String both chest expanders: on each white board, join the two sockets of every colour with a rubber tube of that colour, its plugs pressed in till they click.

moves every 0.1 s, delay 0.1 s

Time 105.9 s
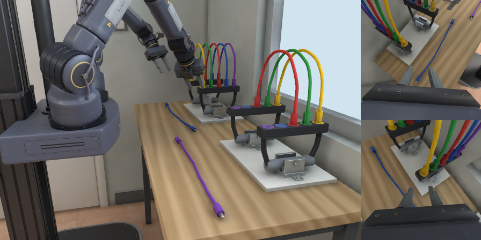C517 R516555542529584546595482473040e471454464 L480545608544585471428514432040e411449579

R493513486483493502500 L486504499514507510500
R493513487483493502500 L489506499514507510500
R493513487483492502500 L492507500514507509500
R494514487483492502500 L494510499514507509500
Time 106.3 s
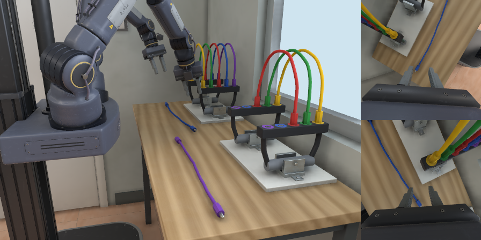C517 R513561537522594526597480489040e472456467 L474547609528595486419516444040e410446574

R494515487483493501500 L495512499514507510500
R494515487483493501500 L498514499514507510500
R495514488483492502500 L501516500514506509500
R495514488483492502500 L503519500515507509500
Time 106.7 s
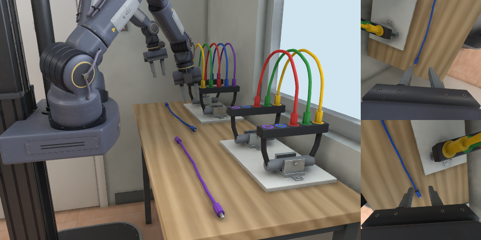C517 R511567532518598504598482505040e473461474 L473552609515599504412515456040e413445573

R496513489484493501500 L504520501514507510500
R496513490483493501500 L506523501514507510500
R497513491483492502500 L508526502514507509500
R497512492483492502500 L510529503514507509500
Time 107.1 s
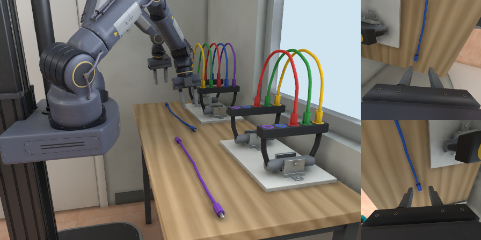C517 R509573527516597481597488519040e473468483 L475561610502597523406510467040e424448574

R498510492484493501500 L510529503514506509500
R498509494485494501500 L510529504513506508500
R499508495487494501500 L510528504512505507500
R499505497491496501500 L507520502508503504500
